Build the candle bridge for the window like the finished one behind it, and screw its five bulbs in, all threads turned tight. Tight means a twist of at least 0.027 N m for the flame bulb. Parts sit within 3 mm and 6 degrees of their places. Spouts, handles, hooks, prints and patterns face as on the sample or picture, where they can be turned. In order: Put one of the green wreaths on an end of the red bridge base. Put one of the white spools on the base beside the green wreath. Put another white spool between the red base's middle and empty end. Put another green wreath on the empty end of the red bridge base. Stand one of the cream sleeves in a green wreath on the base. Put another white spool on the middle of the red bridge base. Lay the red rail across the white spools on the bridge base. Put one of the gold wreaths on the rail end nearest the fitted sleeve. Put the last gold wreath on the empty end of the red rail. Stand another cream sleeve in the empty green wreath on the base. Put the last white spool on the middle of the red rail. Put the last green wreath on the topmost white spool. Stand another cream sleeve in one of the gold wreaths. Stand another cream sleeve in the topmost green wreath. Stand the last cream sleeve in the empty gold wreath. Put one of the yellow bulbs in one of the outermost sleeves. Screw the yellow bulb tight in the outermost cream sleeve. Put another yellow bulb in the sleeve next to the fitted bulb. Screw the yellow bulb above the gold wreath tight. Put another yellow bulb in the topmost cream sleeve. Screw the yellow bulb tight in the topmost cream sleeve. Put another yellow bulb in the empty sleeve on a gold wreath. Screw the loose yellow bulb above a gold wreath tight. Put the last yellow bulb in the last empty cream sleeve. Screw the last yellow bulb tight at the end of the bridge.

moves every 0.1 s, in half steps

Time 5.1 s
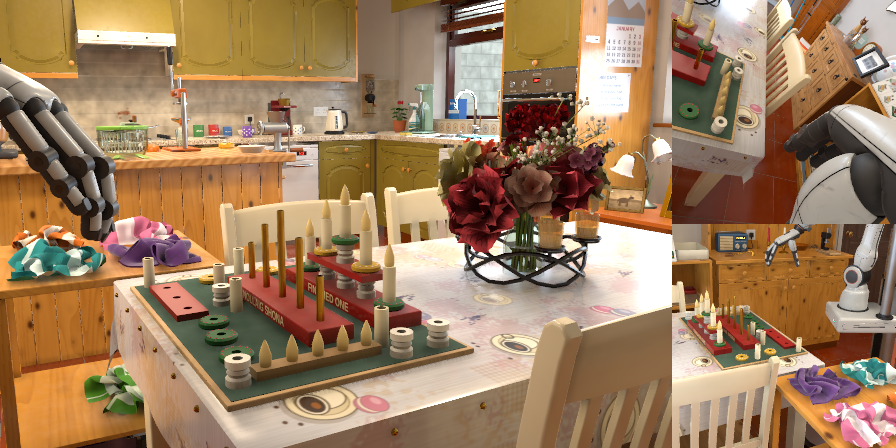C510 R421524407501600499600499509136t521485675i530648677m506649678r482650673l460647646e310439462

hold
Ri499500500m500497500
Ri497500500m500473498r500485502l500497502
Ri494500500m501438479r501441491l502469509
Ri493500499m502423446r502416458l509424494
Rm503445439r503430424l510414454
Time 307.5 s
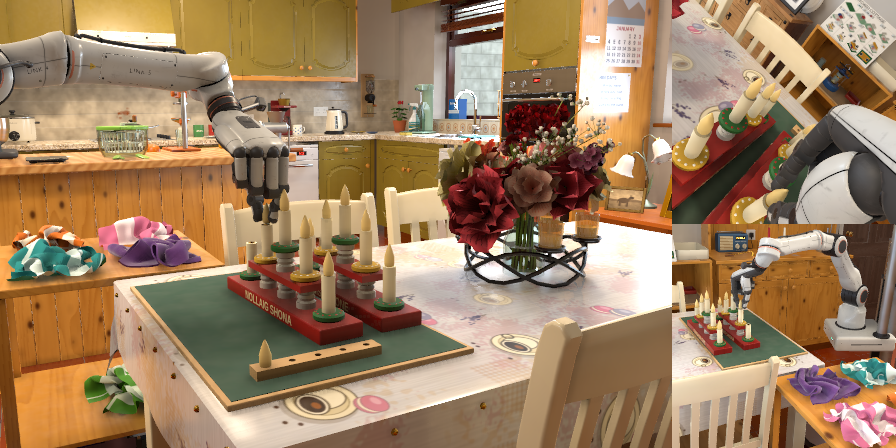C510 R468542540503600498569496428001t518551677i525582678m509563599r486558588l469557580e366484490

hold
Rt504499500i499500500
Rt502497500i499503500
Rt501495500i499505500
Rt498496499i501503499
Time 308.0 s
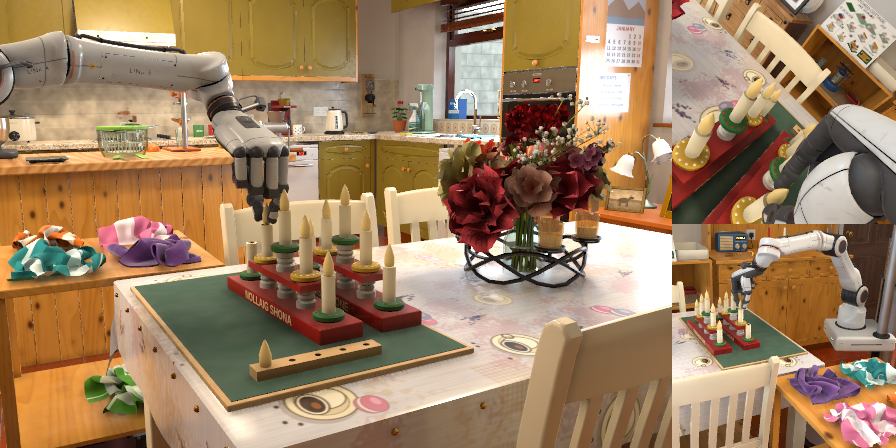C510 R468542540503600498569496428007t522546676i522586678m509563599r486558588l469557580e366484490

Rt492499500i507501500
Rt486504500i512497500
Rt486508500i513493500
Rt492509500i508492500
Rt501510499i500491498
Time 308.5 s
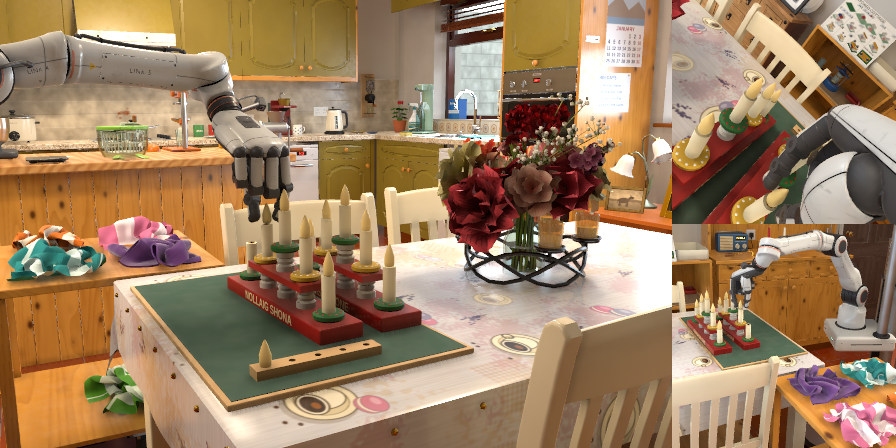C510 R468542540503600498569496428000t506552676i537581678m509563599r486558588l469557580e366484490

Rt508512499i495488497
Rt511512498i494487496
Rt511506499i496491497
Ri496491497
Rt511507498i495491496
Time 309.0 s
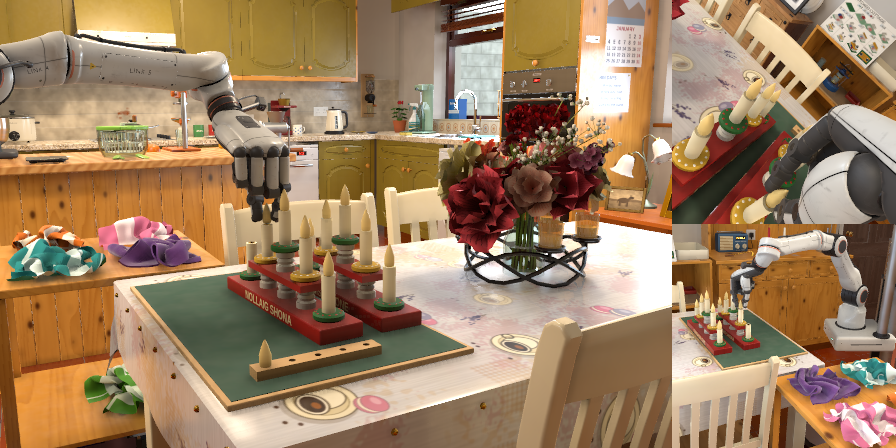C510 R469542540504600498569496428000t511555677i533578679m509563599r486558588l469557580e366484490

Rt512508497i495491495
Rt512509496i495490495
Rt512510496i495489495
R498498499t511512496i495487496
Rt510513496
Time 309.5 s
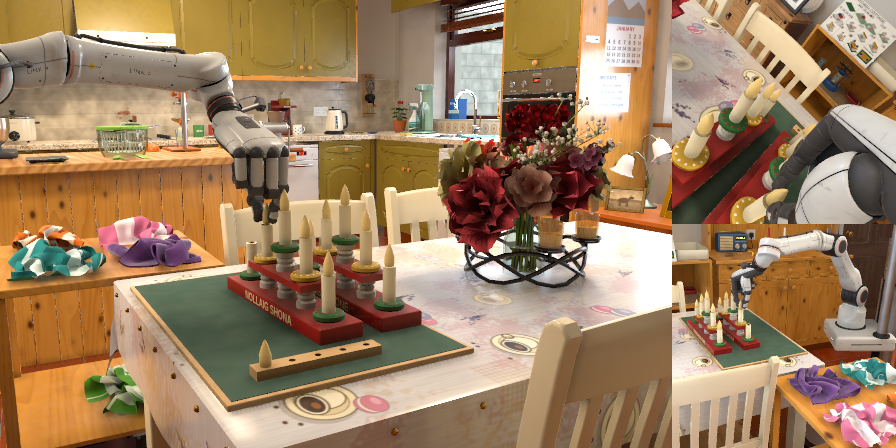C510 R468543540503600498569496428001t519551676i524582679m509563599r486558588l469557580e366484490

hold
Rt502498500i499501500
Rt502495499i499504499
Rt501495499i500505499
Rt495497500i504503500
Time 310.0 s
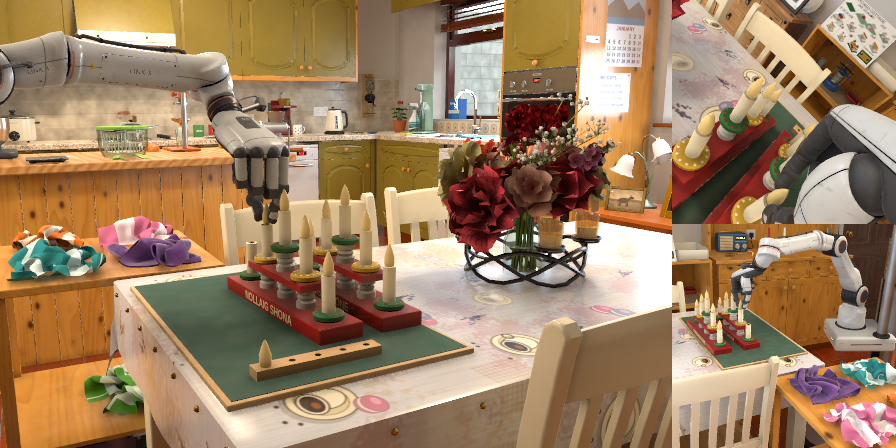C510 R468543540503600498569496428008t522546676i522586678m509563599r486558588l469557580e366484490

Rt488502500i510499500
Rt485507500i514494500
Rt489509500i511492500
Rt497509500i503492499
Rt506511499i497489497
